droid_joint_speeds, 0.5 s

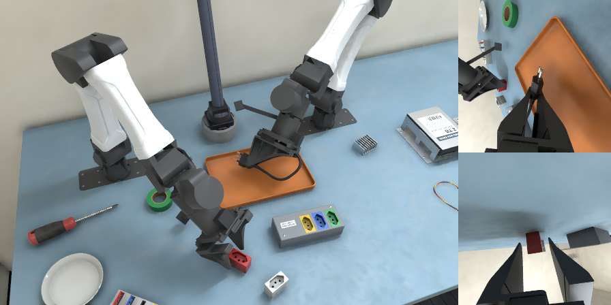R joints 30 4 136 -8 82 -8, 394 -89 824, 57 49 -66, -66 75 -1, 50. L joints 59 -29 158 6 94 94, 184 27 858, 42 -58 -70, -41 57 -71, 15. Camera 744 -199 1554, -64 20 -74, 31 95 -1

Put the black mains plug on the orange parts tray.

[0.00, 0.00, 0.00, 0.00, 0.00, 0.00, 0.31, -0.02, 0.27, 0.19, -0.47, -0.03, -0.02, 0.94]
